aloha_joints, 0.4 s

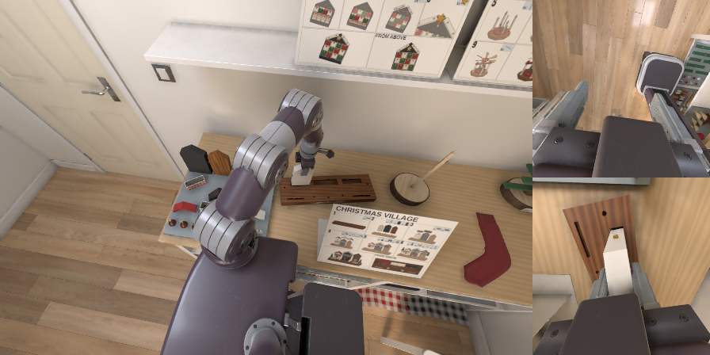R joints 113 60 15 77 0 27 -126, -122 -611 164, 0 -1 -100, 22 -98 1, 32. L joints 48 19 21 107 0 33 -48, 299 453 341, 0 0 -100, 0 -100 0, 94. Torso joints 882. Base. Head -80 59. Camera -49 -68 962, 9 -51 -86, -98 -17 0
[0.836, 0.335, 0.374, 1.861, 0.000, 0.573, -0.836, 1.00, 1.979, 1.044, 0.266, 1.351, 0.007, 0.467, -2.207, 0.34, 0.882, 0.000, 0.000, 0.000, -1.396, 1.029]

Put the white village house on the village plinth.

[0.836, 0.335, 0.374, 1.860, 0.000, 0.573, -0.836, 1.00, 1.979, 1.077, 0.263, 1.324, 0.017, 0.472, -2.217, 0.28, 0.882, 0.000, 0.000, 0.000, -1.396, 1.029]
